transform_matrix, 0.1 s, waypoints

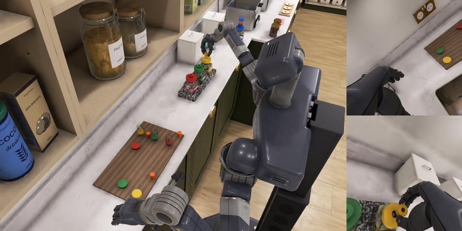R 516 -685 165, 0 0 -100, 88 -48 0, 21, tips 14 29 124, 23 65 125, 7 65 125, -10 43 56, -22 41 51. L 299 456 259, 0 0 -100, -100 0 0, 96, tips 15 12 123, 21 -106 124, 4 -106 125, -13 -107 122, -28 -104 102. Base. Camera 37 760 1047, 32 -66 -68, -90 -44 0
right matrix: 0.482 0.876 -0.004 0.516 0.876 -0.482 -0.002 -0.685 -0.003 -0.003 -1.000 0.165; gripper: 0.021; thumb: 0.014 0.029 0.124; index: 0.023 0.065 0.125; middle: 0.007 0.065 0.125; ring: -0.010 0.043 0.056; little: -0.022 0.041 0.051
left matrix: 0.000 -1.000 -0.003 0.299 -1.000 0.000 0.000 0.456 0.000 0.003 -1.000 0.259; gripper: 0.096; thumb: 0.015 0.012 0.123; index: 0.021 -0.106 0.124; middle: 0.004 -0.106 0.125; ring: -0.013 -0.107 0.122; little: -0.028 -0.104 0.102
base: 0.000 0.000 0.000

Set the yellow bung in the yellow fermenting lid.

right matrix: 0.473 0.881 -0.005 0.516 0.881 -0.473 0.001 -0.686 -0.002 -0.005 -1.000 0.165; gripper: 0.006; thumb: 0.016 0.039 0.122; index: 0.023 0.060 0.124; middle: 0.006 0.061 0.123; little: -0.021 0.040 0.053
left matrix: 0.000 -1.000 -0.002 0.299 -1.000 0.000 0.000 0.457 0.000 0.002 -1.000 0.259
base: 0.000 0.000 -0.001
